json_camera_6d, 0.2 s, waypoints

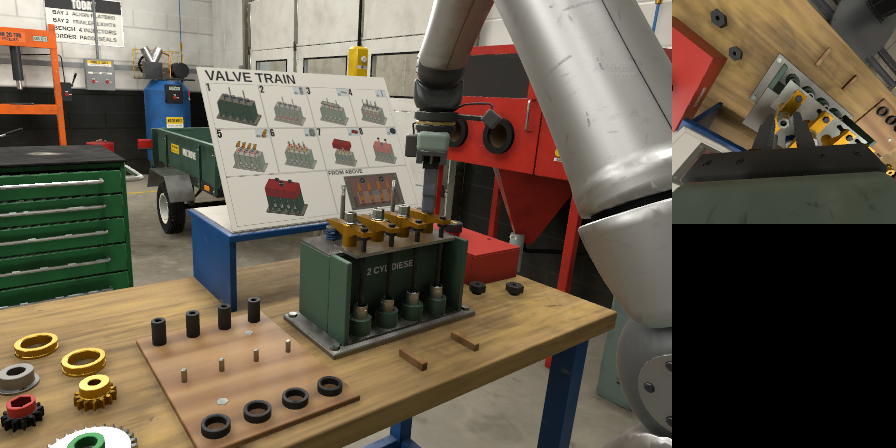R 157 -35 844, -3 96 26, -23 25 -94, 26. Base. Camera 366, 4 -97 -26
{"arm": {"position": [0.157, -0.035, 0.844], "rotation": [0.973, 0.091, -0.213, -0.229, 0.247, -0.941], "gripper": 0.026}, "base": [0.000, 0.000, 0.000]}

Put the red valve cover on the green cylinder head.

{"arm": {"position": [0.163, -0.058, 0.849], "rotation": [0.986, 0.075, -0.147, -0.162, 0.266, -0.950], "gripper": 0.030}, "base": [0.000, 0.000, 0.000]}
